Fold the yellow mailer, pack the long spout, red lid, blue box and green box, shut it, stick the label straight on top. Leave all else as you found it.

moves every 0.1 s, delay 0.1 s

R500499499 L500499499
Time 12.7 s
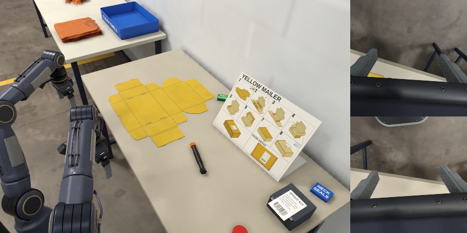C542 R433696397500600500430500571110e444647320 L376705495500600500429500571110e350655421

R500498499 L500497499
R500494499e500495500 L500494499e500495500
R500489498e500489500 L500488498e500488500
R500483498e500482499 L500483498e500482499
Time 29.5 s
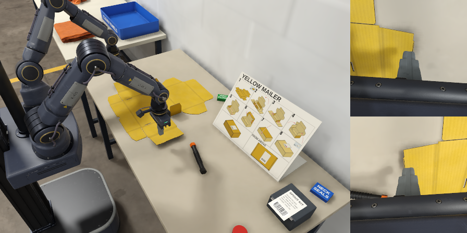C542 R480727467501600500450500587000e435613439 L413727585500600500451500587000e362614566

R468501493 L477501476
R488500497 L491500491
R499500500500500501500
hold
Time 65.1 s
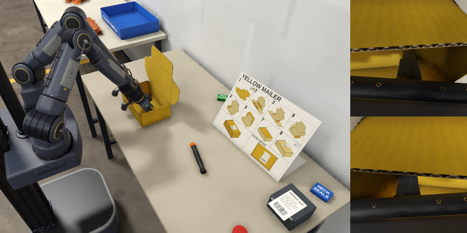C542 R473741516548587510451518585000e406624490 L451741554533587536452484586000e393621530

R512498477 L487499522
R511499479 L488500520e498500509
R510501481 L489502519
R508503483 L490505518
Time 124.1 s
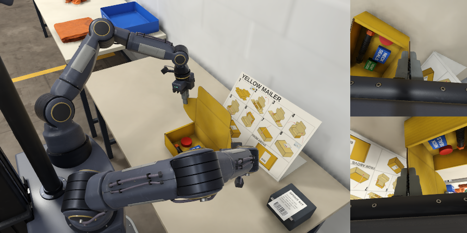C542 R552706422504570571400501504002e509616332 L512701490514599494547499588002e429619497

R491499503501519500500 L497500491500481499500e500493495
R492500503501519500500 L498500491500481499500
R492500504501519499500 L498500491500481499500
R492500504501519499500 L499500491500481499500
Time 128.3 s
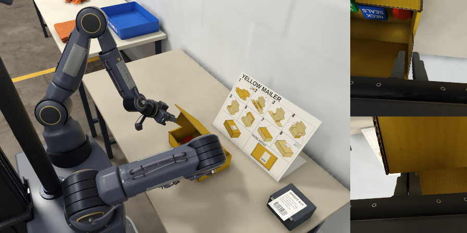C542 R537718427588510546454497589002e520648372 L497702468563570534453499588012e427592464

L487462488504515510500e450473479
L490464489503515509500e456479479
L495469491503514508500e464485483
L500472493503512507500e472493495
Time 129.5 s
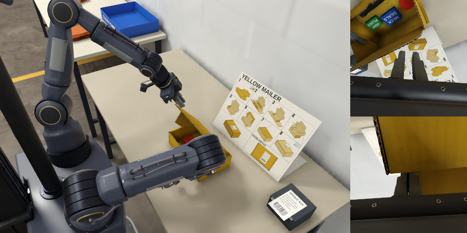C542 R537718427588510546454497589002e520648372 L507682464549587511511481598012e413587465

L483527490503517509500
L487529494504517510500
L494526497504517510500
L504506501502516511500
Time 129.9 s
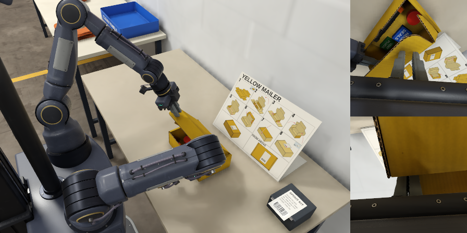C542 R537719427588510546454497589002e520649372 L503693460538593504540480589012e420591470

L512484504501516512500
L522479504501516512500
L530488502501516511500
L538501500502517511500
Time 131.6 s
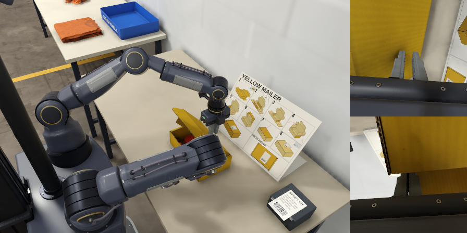C542 R537719426588511545455497589002e520648372 L539710452500600500587500550012e464630463

hold
hold
L499501499500500500500
hold
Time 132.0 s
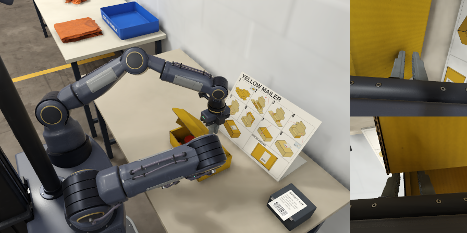C542 R537718427588511546454497589030e520648372 L539710451500600500587500550012e464630463

hold
L497501499
R497499498 L497502499
R482496490499499500500 L497502499
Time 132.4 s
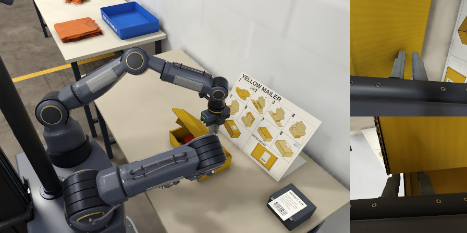C542 R537718427588510546454497589030e520648372 L539710451500600500587500549012e464630463

R464493481498498500500 L496502499
R454489483496498504500 L496503499
R453486491493498509500 L495504498
R453481498491498513500 L495505498
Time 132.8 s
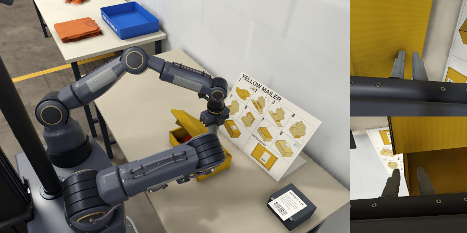C542 R521715420586519548452499587030e519646373 L538711451500600500587500549012e464630463

R454478500491499514500 L495505498
R461470506491500515500e491463493 L496504499
R472463512491500515500e487452481
R483456517492500514500e483442468
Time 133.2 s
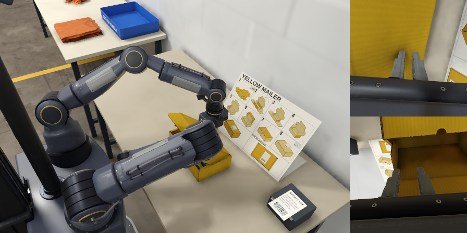C542 R507705422580539545451500587030e517637373 L538712450500600500587500549012e464629463

R489454519493499513500e479444463
R494468514495499509500e485464472
R497486506
R499498501500500501500
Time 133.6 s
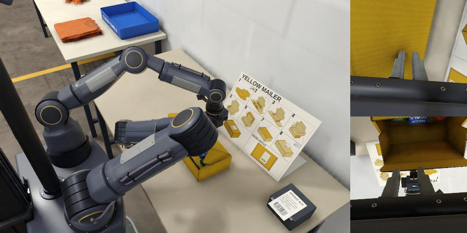C542 R503691428573555541450501587030e510616361 L537712450500600500587500550012e464630463

hold
hold
R503501502500501500500 L498502499500501500500
R508503505 L497502498500502500500
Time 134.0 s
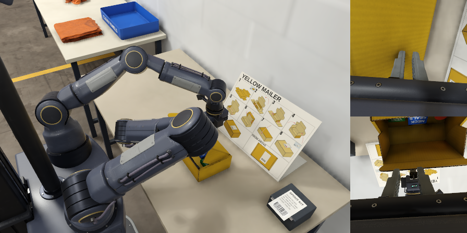C542 R504691428573555541451500587030e510616361 L537712450500600500587500549012e464630463

R511505508499502501500 L497502498500502500500
R510505507
R506505505500501500500
R503507502501500499500
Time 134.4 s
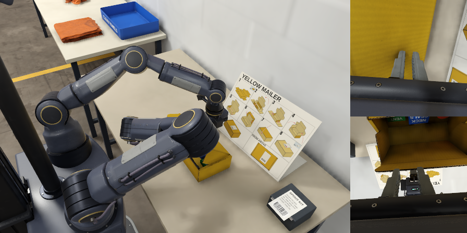C542 R508693431573555539453500588030e511618361 L537713450500600500588500547011e464629463

R499515501502500497500 L498501499
R499525500503500495500e511529523
R503534502503500493500e513538529
R509535505504500493500e511539525
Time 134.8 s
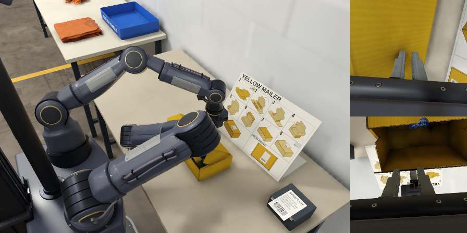C542 R507702431576550541452500588030e514628370 L538713450501600501588499547010e464630463

R516531509504500493500e508533518
R521526511503501494500e507527511
R516515509
hold
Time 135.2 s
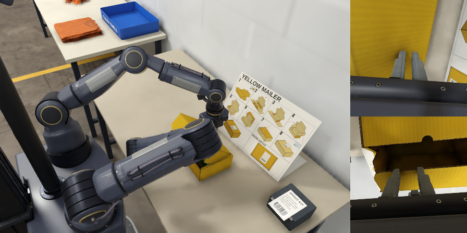C542 R514713434580543542453500588030e517638375 L538712450501600501588499548011e464629463

R502499501501500499500
hold
hold
R509501504504500493500 L496504498
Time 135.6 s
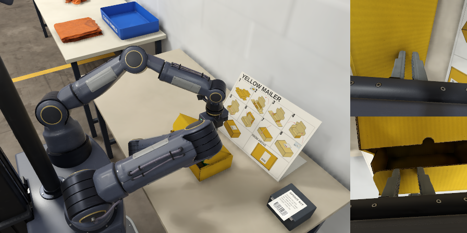C542 R514713434579543543452500588030e517639375 L538712450501600501588499547011e464629463

R515503507506500488500 L496505498
R514502508505500490500 L495507498
R508500505 L495507498
R503502502 L494507498
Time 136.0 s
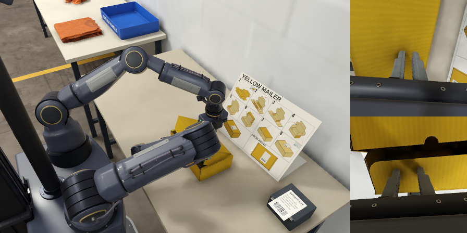C542 R518714437584531545452500588030e517643379 L537714450500600500588500547011e464630463

R500506500 L493508497
R499509499 L493510497
R498511499 L493511497
R497512499 L493511497
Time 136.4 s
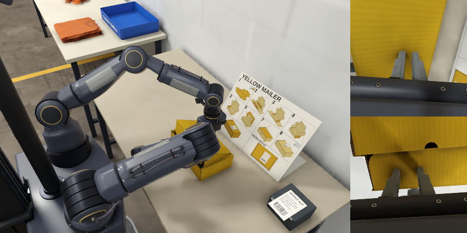C542 R518717436584531545452500588030e517645380 L536717449500600500588499548011e464630464

R495512497 L493511497
R490507494 L494510497
R482499490e500509504 L495510497
R470486482499500504500 L496510498
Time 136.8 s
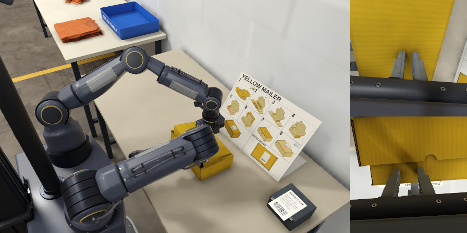C542 R513720434584531545452500588030e517650383 L534721448500600500588500547012e464631464

R465478477497501506500 L496512498
R475481483497500505500 L497513499
R489492493 L498513499
L499510500
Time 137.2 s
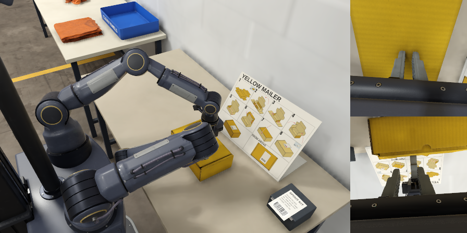C542 R504714428581537544452500588030e516647382 L534725448500600500588500547012e465632464

L499507500
hold
L498507500
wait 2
R514500488507500504500 L499486501500500500488
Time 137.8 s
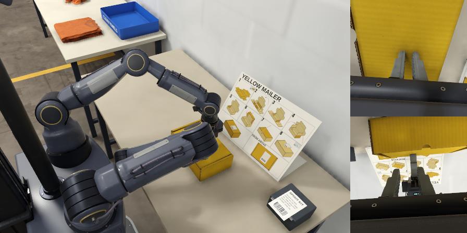C542 R504714428582538544452500588030e516647382 L534726448500600500588499548012e465633464

R528501476513500509500e517488441 L502466503
R535501467516499511500e517483421 L513454509501500498500
R532501468517498511500 L522458515501500497500
R534501468517498511500 L529463523502500496500
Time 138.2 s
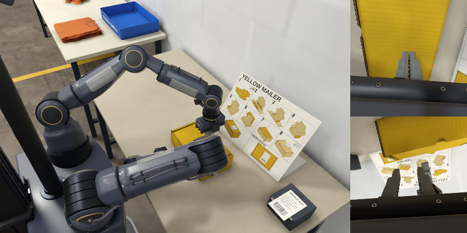C542 R515715418577539551453479586030e522641355 L537713450502600501588498547000e463628463

R534501469516499511500 L530470524502500496500
R534501469516499511500 L519481516
R533502469517498511500
R533501469517498511500
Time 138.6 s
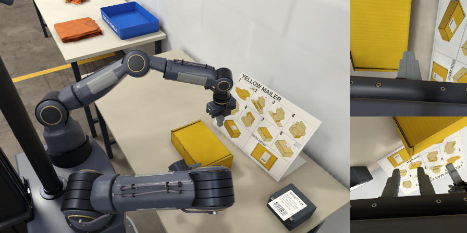C542 R529716406570537561457453577030e517634326 L547703458505600503588494547000e466632461

R533501470516498511500 L499499500
R534501470516498511500 L499499501
R533502470516499511500
R533502470516499511500
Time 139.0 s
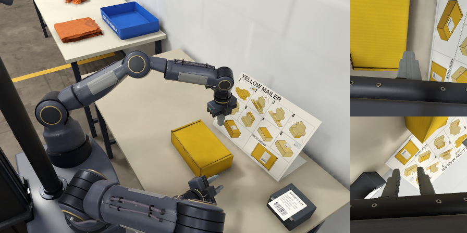C542 R542717395564533570464432564030e509633310 L547703458506600503588493547000e466632461

R534501470517499511500
R534501469517498511500
R532501469516498511500
R532502470516498511500
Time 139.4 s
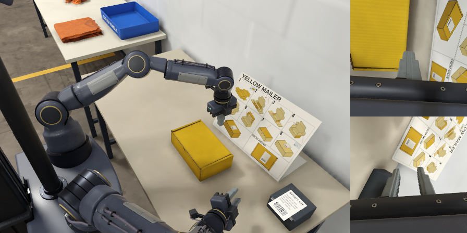C542 R558718380557524578477413544030e502640294 L547703458506600503588493547000e466632461

R533501471517499511500
R533502470517499511500
R533501471517499511500
R533501470517499512500
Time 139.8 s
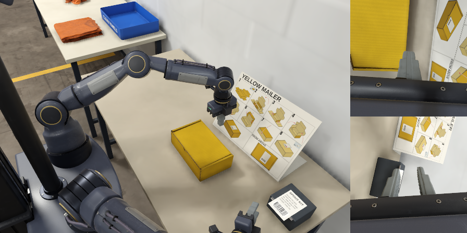C542 R570719369553516583488404525030e503645295 L547703458506600503588493547000e466632461

R531500473516499511500
R519500482510499507500
hold
hold
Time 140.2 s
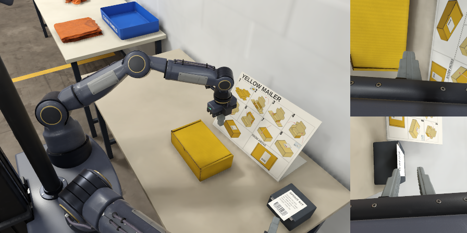C542 R583720358550505587503400505030e507654297 L547703458506600503588493547000e466632461

hold
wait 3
R499498501
L498499501
hold
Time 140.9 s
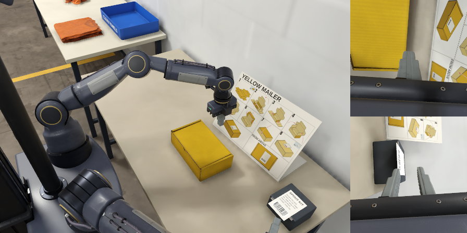C542 R583719358550505586503400505030e507653297 L547703458506600503588493547000e466632461

hold
hold
R504511512500501500500
R508521524
R511519529
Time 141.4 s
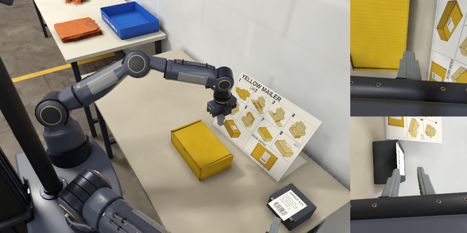C542 R584722361551505586503400505030e509658300 L547703458506600503588493547000e466632461

R511508524
R510502521
R510500520e507509510 L498499500
R506500513
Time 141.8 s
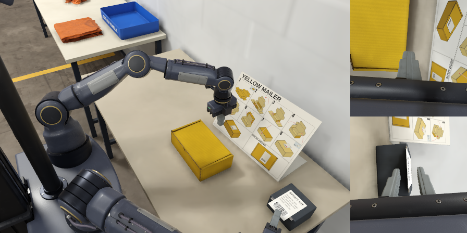C542 R588726370551505586503400504030e512661304 L547703458506600503588493547000e466632461

hold
hold
hold
hold
R499498500500500500470
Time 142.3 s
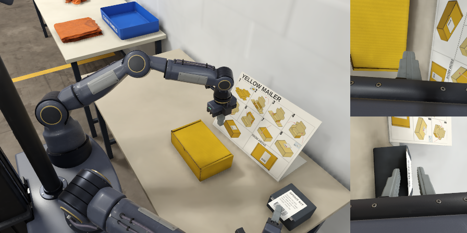C542 R590726373551505586503400504030e513663305 L547703458506600503588493547000e466632461

hold
hold
hold
hold
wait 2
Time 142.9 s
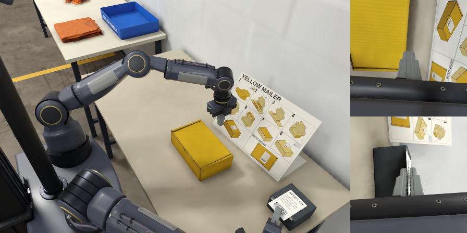C542 R590726373551505586503400504001e513663305 L547703458506600503588493547000e466632461

hold
R499483501
R499468501
R498458500
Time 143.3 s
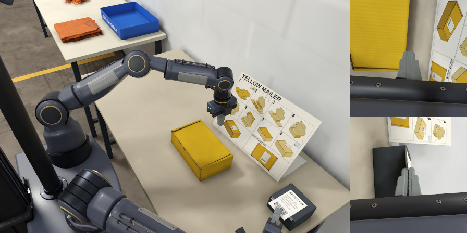C542 R591723373551505586503400504000e513658305 L547703458506600503588493547000e466632461

R496458501
R492462506
R484470515500500499500
R472481525e491483494
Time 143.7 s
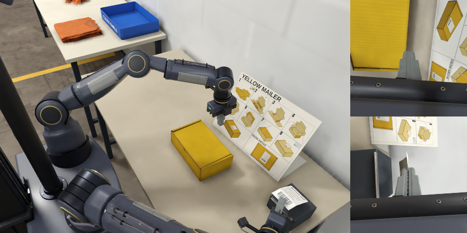C542 R589709374551506586503400505000e510647304 L547703458506600503588493547000e466632461

R461491534e493491494
R456498539e495497494
R457498539500500500500
R456499539
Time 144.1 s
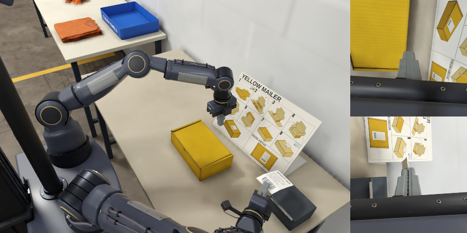C542 R573704389551505586503400505000e507642301 L547703458506600503588493547000e466632461

R456499539
R456499540
R457499540
R457499540500500500500
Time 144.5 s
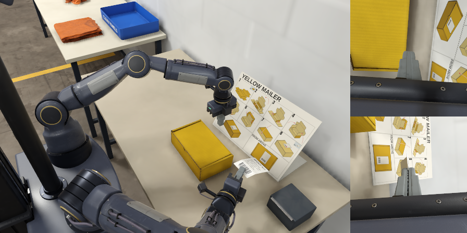C542 R556704404551505586503400504000e510644304 L547703458506600503588493547000e466632461

R457500541
R458501542
R458502543
R460503543
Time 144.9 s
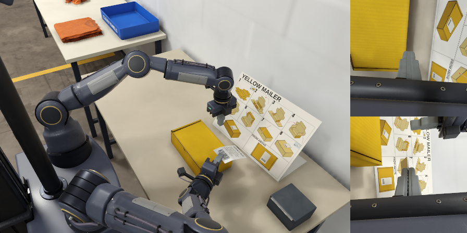C542 R539704421552505585503400504000e517651315 L547703458506600503588493547000e466632461

R461504543
R463506545500501500500
R468507542
R478506529
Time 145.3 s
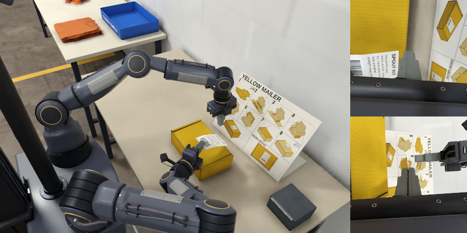C542 R526706436552505585503400504000e523659329 L547703458506600503588493547000e466632461

R491502511
hold
hold
R500507500 L490519496499500502500
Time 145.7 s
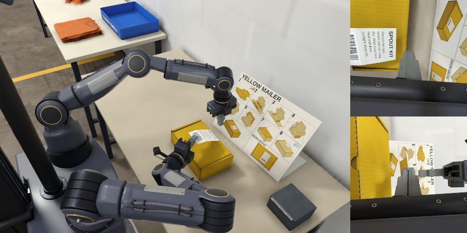C542 R520708444553505585503400504000e524664338 L547703458506600503588493547000e466632461

R501515501 L481537492498499504500
R502519501500499500500 L479543491498499504500e500510511
R502519500 L484534493498500503500
R502519499 L490525496
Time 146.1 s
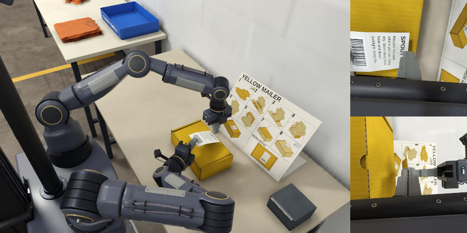C542 R521713444552505585503400504000e524668338 L542715456502600501588498548000e466634464

R501518500 L495519498
R500511500 L498515499
L498514500
L499508501
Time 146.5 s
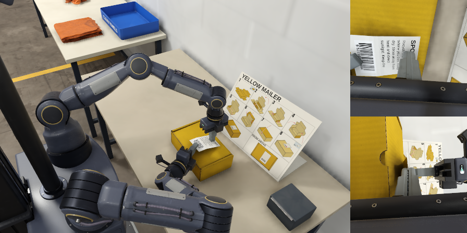C542 R522720444552505585503400504000e524673338 L539725454500600500588500548000e467638465

L499503501
hold
hold
R498499500500500499510
R498499500500500499509
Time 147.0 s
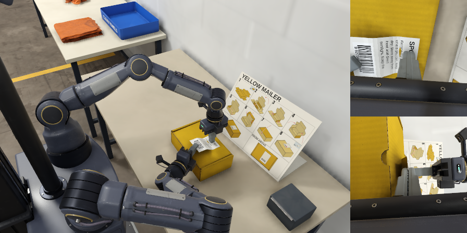C542 R522720444552505585503400504000e524673338 L539725454500600500588500548000e467638465

hold
hold
hold
hold
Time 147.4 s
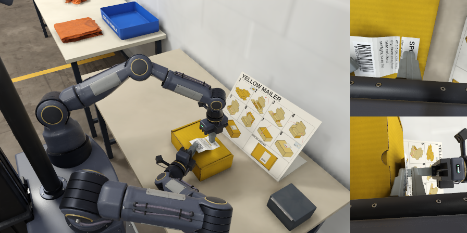C542 R522720444552505585503400504008e524673338 L540725454500600500588500548000e467638465

hold
hold
R492499497
R478500489
R466502484499500500500 L499503500501500499500
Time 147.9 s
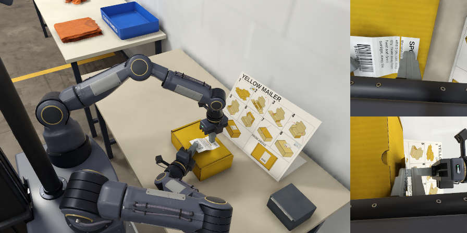C542 R520720443552505585503400504008e524674338 L539725454500600500588500548000e467638465

R464504483498500501500 L499503500502500497500
R472511489496500503500 L499503500503500495500
R486521498492500505500 L499503500503500494500
R499522505492500505500 L499503500503500494500
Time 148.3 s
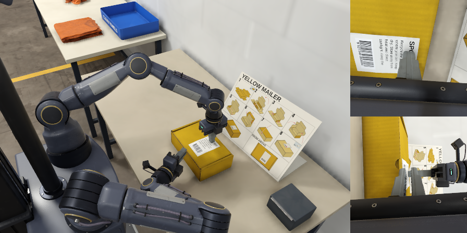C542 R508722437552509585505400507008e523678337 L540725454504600503588495548000e466636465

R506512507 L498503500503500494500
R507503505498500501500 L496503499502500496500
L491503496501500498500
L486504494
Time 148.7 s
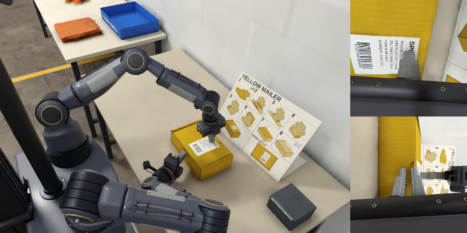C542 R510728440551518584509402515008e523678340 L539725454512599507587486548000e463630465

L483505492
L483505492
L483505491
L483505491
